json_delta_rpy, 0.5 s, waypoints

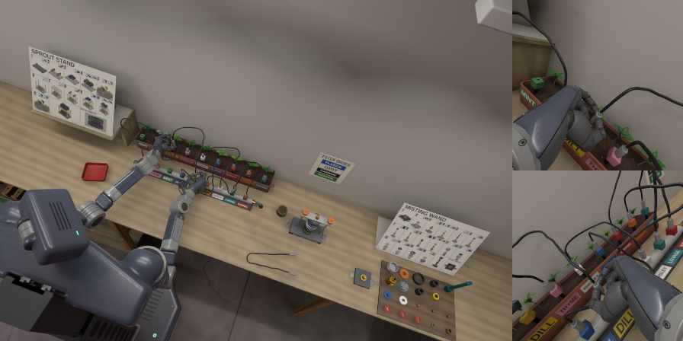R 648 -119 91, 76 53 -38, 58 -81 2, 1, tips 18 34 106, 18 57 108, 6 45 62, -10 43 56, -22 42 51. L 751 40 145, 71 -57 -41, -64 -77 -3, 2, tips 18 -34 106, 19 -56 109, 7 -45 63, -10 -43 56, -22 -41 51. Base. Camera -71 -465 1471, 53 4 -85, 31 -94 15

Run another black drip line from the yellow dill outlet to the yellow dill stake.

{"right": {"position": {"x": 0.0, "y": -0.5, "z": -2.5}, "rotation": {"roll": 0.0, "pitch": 0.1, "yaw": -0.1}, "grip": 0.00, "thumb": {"thumb_x": 2.1, "thumb_y": 17.7, "thumb_z": -9.8}, "index": {"index_x": 4.1, "index_y": -17.3, "index_z": -11.3}, "middle": {"middle_x": 0.0, "middle_y": -0.1, "middle_z": 0.5}, "ring": {"ring_x": -0.4, "ring_y": -0.4, "ring_z": -0.5}, "little": {"little_x": 0.4, "little_y": 0.0, "little_z": 0.0}}, "left": {"position": {"x": -0.3, "y": 0.0, "z": -3.0}, "rotation": {"roll": 0.1, "pitch": 0.1, "yaw": 0.1}, "grip": 0.00, "thumb": {"thumb_x": 2.0, "thumb_y": -15.0, "thumb_z": -7.0}, "index": {"index_x": 4.0, "index_y": 18.0, "index_z": -14.0}, "middle": {"middle_x": 0.0, "middle_y": -0.1, "middle_z": 0.0}, "ring": {"ring_x": -0.2, "ring_y": -0.3, "ring_z": -0.2}, "little": {"little_x": 0.7, "little_y": 0.8, "little_z": 0.8}}, "base": {"forward": 0.0, "left": -0.2, "turn_left": 0.0}}
